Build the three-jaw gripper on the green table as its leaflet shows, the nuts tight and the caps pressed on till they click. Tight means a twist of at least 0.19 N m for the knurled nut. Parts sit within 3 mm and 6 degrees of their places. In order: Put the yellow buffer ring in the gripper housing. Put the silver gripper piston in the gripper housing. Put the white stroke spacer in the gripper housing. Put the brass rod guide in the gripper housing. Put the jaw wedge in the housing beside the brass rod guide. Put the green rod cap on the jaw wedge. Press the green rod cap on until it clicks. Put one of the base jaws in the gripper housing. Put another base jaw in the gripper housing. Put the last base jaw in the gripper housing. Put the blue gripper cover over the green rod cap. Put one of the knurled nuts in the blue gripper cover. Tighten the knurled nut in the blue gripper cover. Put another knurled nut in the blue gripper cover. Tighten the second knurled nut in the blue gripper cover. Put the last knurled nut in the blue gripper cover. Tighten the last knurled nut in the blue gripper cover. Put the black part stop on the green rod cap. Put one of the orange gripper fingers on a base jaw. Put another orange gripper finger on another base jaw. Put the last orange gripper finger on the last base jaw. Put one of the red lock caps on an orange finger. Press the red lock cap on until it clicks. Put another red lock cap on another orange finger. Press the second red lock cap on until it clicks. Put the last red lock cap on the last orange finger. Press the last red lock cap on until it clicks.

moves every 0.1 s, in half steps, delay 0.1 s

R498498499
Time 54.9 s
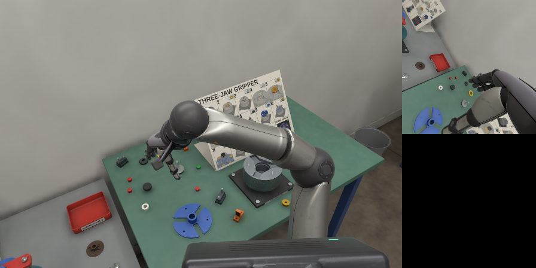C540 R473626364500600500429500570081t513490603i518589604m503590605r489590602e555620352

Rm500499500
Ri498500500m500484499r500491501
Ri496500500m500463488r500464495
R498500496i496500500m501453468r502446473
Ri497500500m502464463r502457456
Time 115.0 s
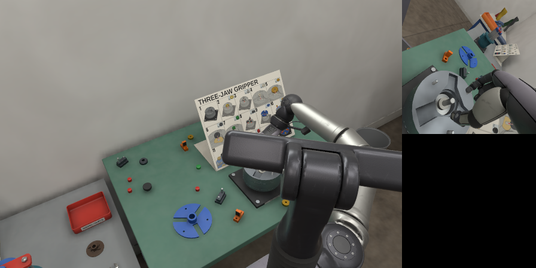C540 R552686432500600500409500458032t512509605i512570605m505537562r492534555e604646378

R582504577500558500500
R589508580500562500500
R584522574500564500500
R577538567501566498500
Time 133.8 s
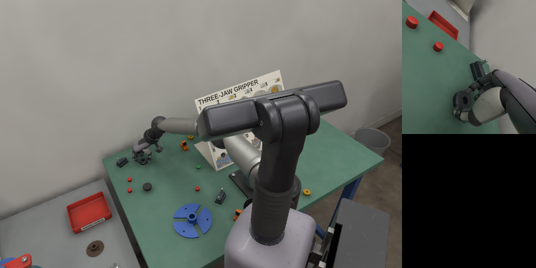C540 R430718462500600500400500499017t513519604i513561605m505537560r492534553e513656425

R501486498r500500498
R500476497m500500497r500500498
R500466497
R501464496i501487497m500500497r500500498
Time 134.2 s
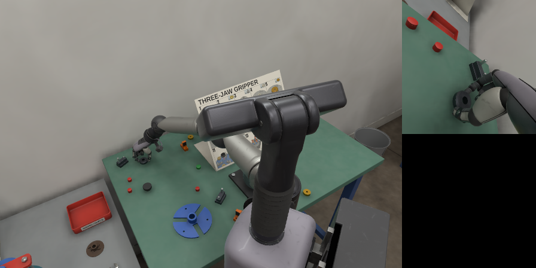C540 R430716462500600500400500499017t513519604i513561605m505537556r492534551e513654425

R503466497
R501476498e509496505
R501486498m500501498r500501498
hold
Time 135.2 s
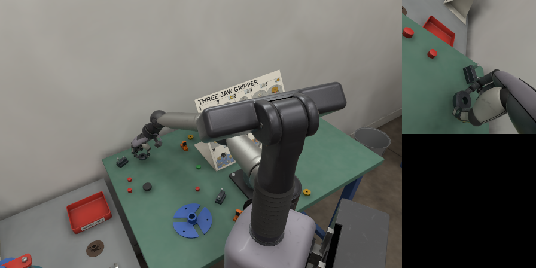C540 R430711462500600500400500499018t513519604i513561605m505538553r492536547e514653426

R520454464499482502500
R532440446500470500500
R538432433500462500500
R542432425500458500500
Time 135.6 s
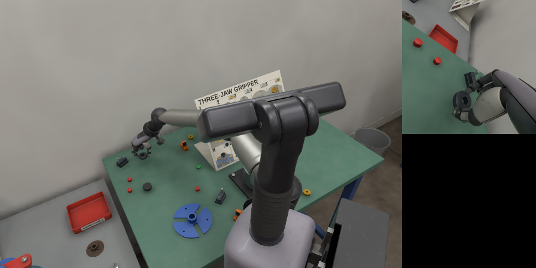C540 R433704456500600500401500488018t513519604i512561605m505538553r492536547e522648428

R544434422500456500500
R544436422500456500500
R546436421500456500500
R544436422498456499500
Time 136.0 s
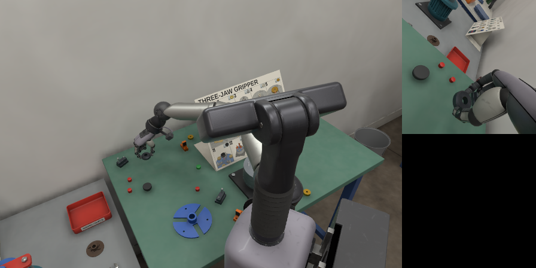C540 R440694444500600501407500464018t513519604i512561605m505538553r492536547e532643430

R544436422498454499500e539490504
R544438422498454499500
R542442425500456500500
R541450430500460500500
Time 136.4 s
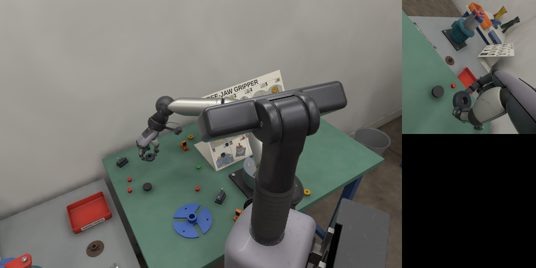C540 R448684432500600500419500442018t513519604i512561605m505538553r492536547e537641431

R533462439500466500500
R526478454498474499500
R516490469498484499500
hold
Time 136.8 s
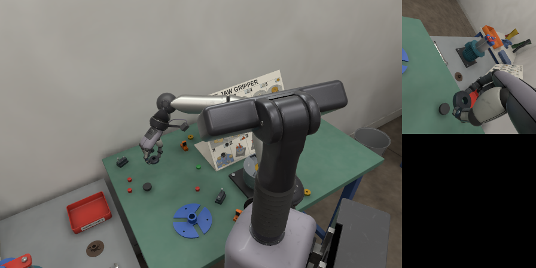C540 R453678423500600500431500428018t513519604i512561605m505538553r492536547e540640431

hold
hold
hold
B499500497
B495498487
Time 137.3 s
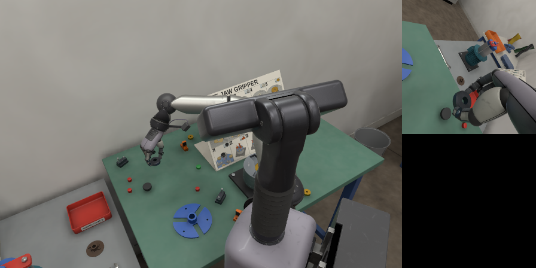C540 R454678422500600500432500427018t513519604i512561605m505538553r492536547e541640431

B489496472
B484494458
B480492446
B476491437
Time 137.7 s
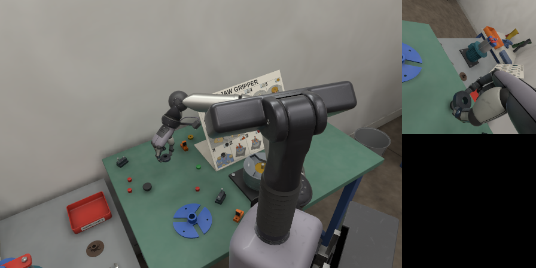C540 R469678428500600500425500433018t513519604i512561605m505538553r492536547e560640429

B473491430
R501498496 B472491427
B472491426
B473491429
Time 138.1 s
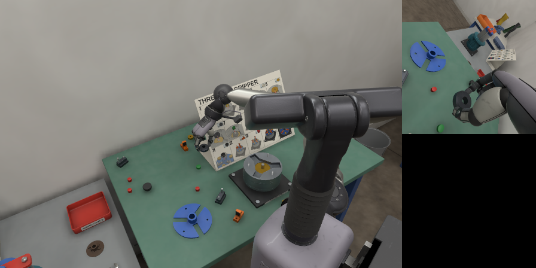C540 R506678438500600500413500450018t513519604i512561605m505538553r492536547e595640419

B475491435
B478492443
B483494454
B488496468
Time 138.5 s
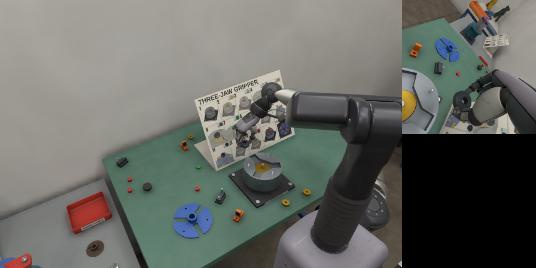C540 R539678439500600500405500467018t513519604i512561605m505538553r492536547e622640405

B494498483
hold
Rt502513497r500501500
hold
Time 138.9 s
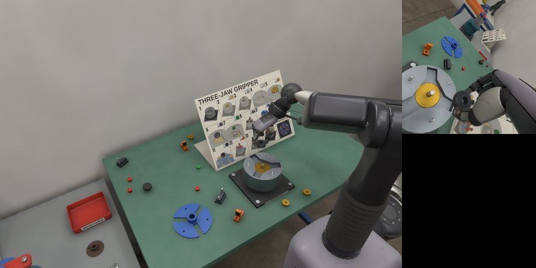C540 R547678439500600500404500472018t513519604i512561605m505538553r492536547e626640402

hold
hold
hold
hold
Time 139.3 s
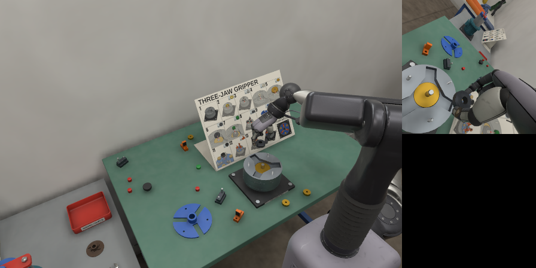C540 R547678439500600500404500472018t514519604i512561605m505538553r492537547e626640403

R501502490500494500500
R502508478500488500500
R504524464500478500500
R505540454500472500500
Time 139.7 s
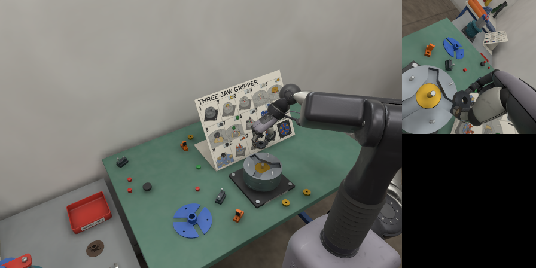C540 R547680437500600500406500466018t514519604i512561605m505538553r492537547e626640402

R506552453500470500500
R506556455500472500500
R503550469500480500500
R501542483
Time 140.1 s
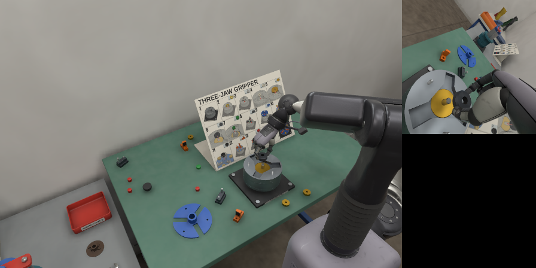C540 R548689430500600500412500452018t514519604i512561605m505538553r492537547e628643402

R501526493
hold
Rt500512497
hold
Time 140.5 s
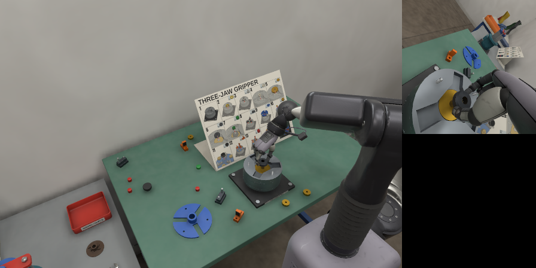C540 R548692429500600500413500450018t514519604i512561605m505538553r492537547e628644402

hold
R500500497503500500500
R503502497506500502500
R504502495
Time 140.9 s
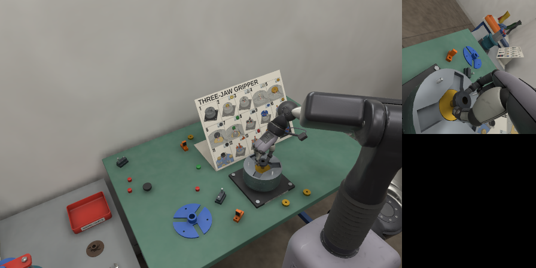C540 R549693429499600501413500450018t513519604i512561605m505538553r492537547e629644402

R504502495
R503504497502500501500
R500504497
R498506499
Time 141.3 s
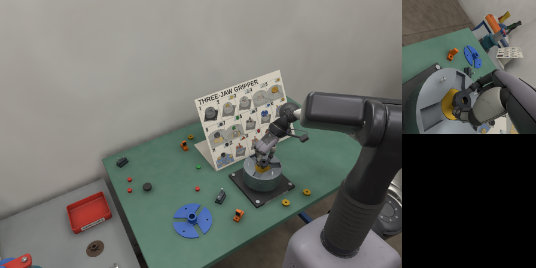C540 R549694429498600502413500450018t513519604i512561605m505538553r492537547e630645401

R498506499
R498506499
R500508497
R500508497
